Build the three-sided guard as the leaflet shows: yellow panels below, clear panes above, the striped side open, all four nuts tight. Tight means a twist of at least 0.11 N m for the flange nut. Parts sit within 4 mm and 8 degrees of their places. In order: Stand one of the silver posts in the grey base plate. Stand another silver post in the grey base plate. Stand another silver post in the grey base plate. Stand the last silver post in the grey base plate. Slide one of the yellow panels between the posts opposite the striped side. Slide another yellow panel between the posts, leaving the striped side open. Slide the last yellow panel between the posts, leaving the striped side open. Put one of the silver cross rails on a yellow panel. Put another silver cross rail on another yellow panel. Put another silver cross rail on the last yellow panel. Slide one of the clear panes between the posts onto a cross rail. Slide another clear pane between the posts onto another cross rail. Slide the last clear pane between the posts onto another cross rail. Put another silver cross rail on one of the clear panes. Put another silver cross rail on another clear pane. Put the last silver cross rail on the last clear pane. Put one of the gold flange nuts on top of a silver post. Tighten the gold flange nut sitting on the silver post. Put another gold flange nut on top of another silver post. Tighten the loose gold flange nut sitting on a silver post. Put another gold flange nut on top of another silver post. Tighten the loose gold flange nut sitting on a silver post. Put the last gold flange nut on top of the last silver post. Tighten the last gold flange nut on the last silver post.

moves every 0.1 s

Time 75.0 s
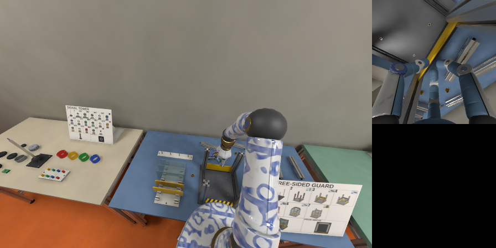C542 R557677361499600497513503599018t500480646i513508646m487508646e551552311

R497434499500500500500
R491435496
R482439492
R466453485500500500500
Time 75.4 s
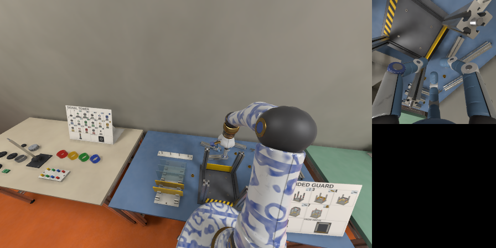C542 R553650360499600498513502599026t500478647i518511646m482510646e547540294

R452470479
R445492475
R442509474500500500500
R443520474500501500500
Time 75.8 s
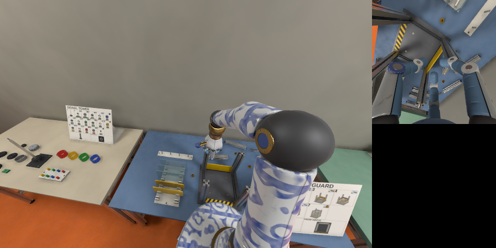C542 R534644351500600499513501599027t500478647i518511646m482511646e540535284

R444524474
R444526475500500500500
R445526475
R445526475
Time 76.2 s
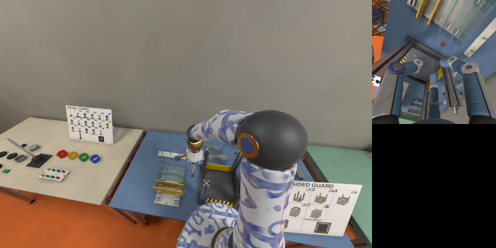C542 R507656339501600499514501599027t500478647i518511646m482511646e532537286

R445527474501500501500
R446530475
R448533476
R454537480
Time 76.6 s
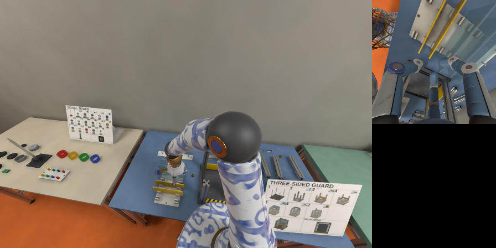C542 R484669329501600500514500599027t500478647i518511646m482511646e519542292

R461539483501500501500
R475536489
R488528495
R496515499
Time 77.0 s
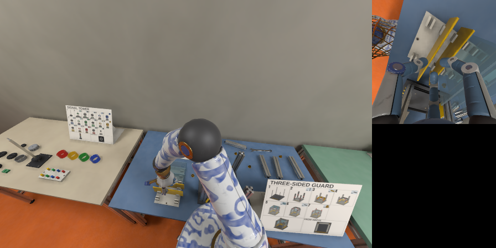C542 R473683323501600501514499599027t500478647i518511646m482511646e506551297

hold
R500500500
hold
R501501500
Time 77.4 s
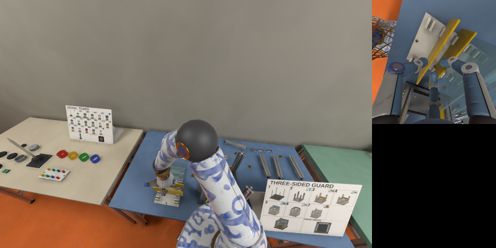C542 R472685323500600501514499599027t500478647i518511646m482511646e505552298

R501506500500501500500
R501512500t500503500i499499500m502499500
R500517500t500505500i497498500m504498500
R500519500501500500500t500505500
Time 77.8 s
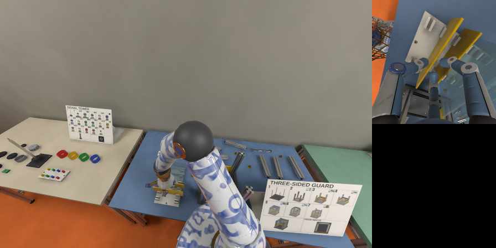C542 R473689323500600501515499599023t500480647i518510646m483510646e503554300

R500517500t500505500i497498500m504498500
R500514500t500505500i497498500m504498500
R501508500t500505500i497498500m504498500
Rt500505500i496498500m504498500
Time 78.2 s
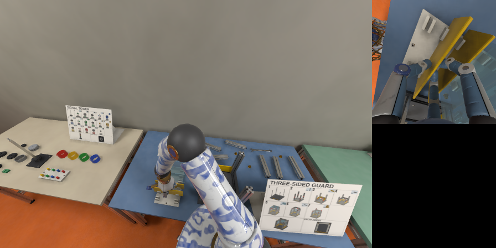C542 R473695323500600501515499599013t500487647i514508646m487507647e499558301

Rt500505500i496498500m504497500
Rt500500499m504497500
Rt500499499i501500500m505497499
R500500500i501500500m506496499
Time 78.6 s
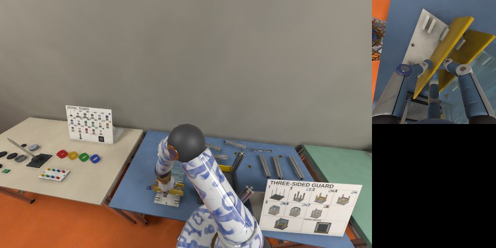C542 R473695323500600502515498599008t500487647i511507647m491506647e499558301

hold
Ri499499500m502498499
Rt500507497i493496496m507495495
R500498500t500512494i487492492m512492491
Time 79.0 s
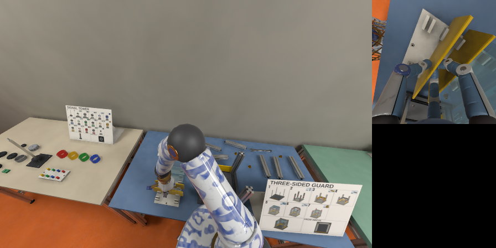C542 R473695323500600502515498599006t500487647i511506646m494505647e499558301

R500492500t500514493i485491491m515490489
R500485500i488493493
R500481500e513488496
R500482500i490493494e513489496
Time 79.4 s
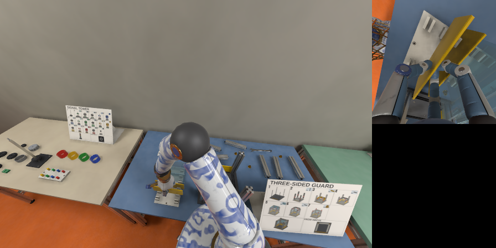C542 R473690323500600502515498599001t500488646i507505644m495504646e502555300

R500488500i489493493
hold
hold
hold
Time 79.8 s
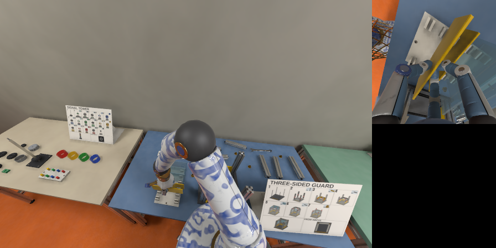C542 R473687323500600502515498599001t500488646i507505644m495504646e504553299

R503487501500498500500
R507473502499495500500
R516462504499489500500
R523457508499484501500
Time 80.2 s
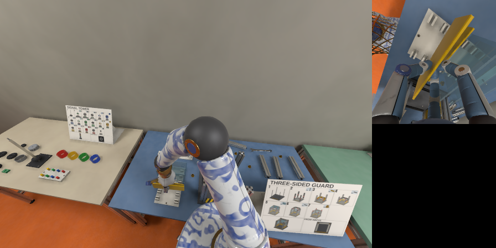C542 R476677324500600501507499600001t500488646i507505644m495504646e512547296

R529457509499478501500
R533458510499474500500
R534461511498471500500
R534463511498469500500
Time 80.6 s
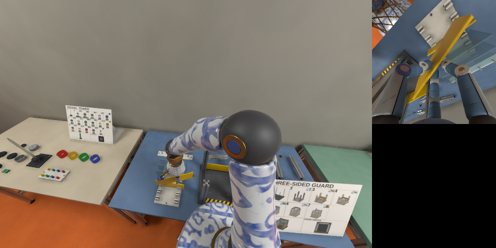C542 R489660328499600500471500596001t500488646i507505644m495504646e529538288

R534466511498468500500
R533467510498468500500
R532468511498469500500
R533469511498469500500
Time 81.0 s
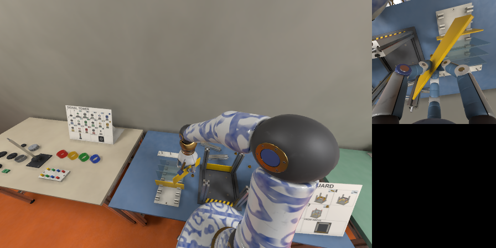C542 R503646333499600497431501573001t500488646i507505644m495504646e537534279

R534468511498468500500
R536467511498468499500
R539467513498470499500
R539472513498472499500
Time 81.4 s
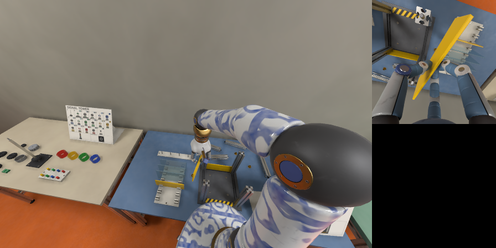C542 R518632337500600494406502535001t500488646i507505644m495504646e541532272

R530489510498480499500
R519504506499488499500
R509508503
hold
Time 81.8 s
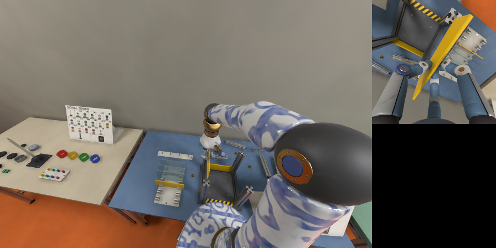C542 R527631340502600493401503515001t500488646i507505644m495504646e542532273

hold
R500500500
hold
hold
R500501501
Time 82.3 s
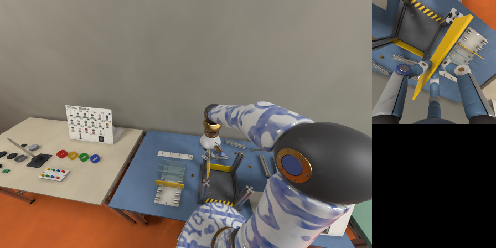C542 R527631340503600493401504515001t500488646i507505644m495504646e542532273

R499503501
R499505500m512490491
R500507499
R500509500
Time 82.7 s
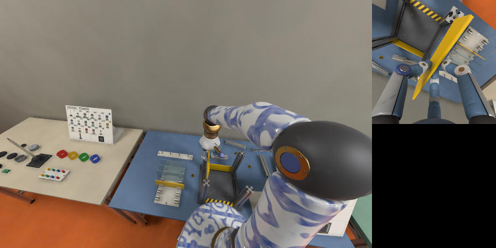C542 R527633340503600493401504515001t500488646i507505644m495504646e542532275

R500510500
R500509500
R500507501
R501504502
